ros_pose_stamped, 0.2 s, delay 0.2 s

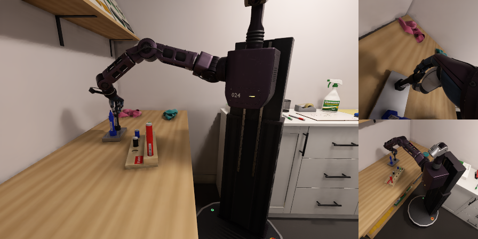R 275 -651 926, 0 1 -100, -89 -45 0, 21, tips 7 23 104, 20 57 105, 5 57 105, -9 36 47, -18 35 42. Base. Camera 806 192 1146, -77 -58 -27, -60 80 0
pose: {position: {x: 0.2750, y: -0.6511, z: 0.9258}, orientation: {x: -0.851, y: 0.525, z: 0.003, w: 0.002}}
gripper: {position: 0.0213}
thumb: {thumb_x: 0.0070, thumb_y: 0.0229, thumb_z: 0.1037}
index: {index_x: 0.0201, index_y: 0.0571, index_z: 0.1052}
middle: {middle_x: 0.0051, middle_y: 0.0566, middle_z: 0.1047}
ring: {ring_x: -0.0088, ring_y: 0.0359, ring_z: 0.0468}
little: {little_x: -0.0182, little_y: 0.0347, little_z: 0.0424}
base: {forward: 0.0000, left: 0.0000, turn_left: 0.000}

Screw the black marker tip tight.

pose: {position: {x: 0.2745, y: -0.6503, z: 0.9275}, orientation: {x: -0.965, y: 0.262, z: 0.002, w: 0.000}}
gripper: {position: 0.0227}
thumb: {thumb_x: 0.0108, thumb_y: 0.0228, thumb_z: 0.1041}
index: {index_x: 0.0200, index_y: 0.0554, index_z: 0.1053}
middle: {middle_x: 0.0051, middle_y: 0.0566, middle_z: 0.1049}
ring: {ring_x: -0.0088, ring_y: 0.0349, ring_z: 0.0518}
little: {little_x: -0.0182, little_y: 0.0332, little_z: 0.0474}
base: {forward: -0.0002, left: 0.0000, turn_left: 0.000}
